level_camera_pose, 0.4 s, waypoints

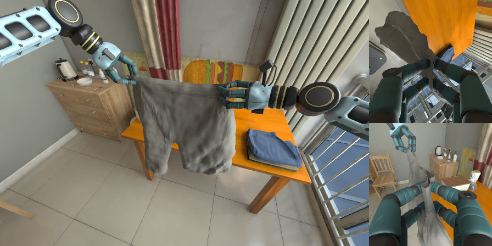R 119 209 394, -81 20 55, 56 1 83, 0, tips 19 -10 129, 19 4 127, -19 7 128, -19 -8 128. L -189 202 487, 52 82 24, 54 -53 65, 0, tips 18 9 129, 19 -7 128, -19 -9 130, -19 7 129. Base. Head 8 40. Camera 748, 0 65 76, 100 0 0
R530552349419520555556501583000t500500500i500500500m500500500r500500500 L453551372552582524554447565000t500500500i500500500m500500500r500500500 B500500500 E500500

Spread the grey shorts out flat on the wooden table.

R530552348419520555556501583000t500519490i500478486m500474484r500527483 L453550371552582524554447565000t500483491i500526484m500528482r500474483
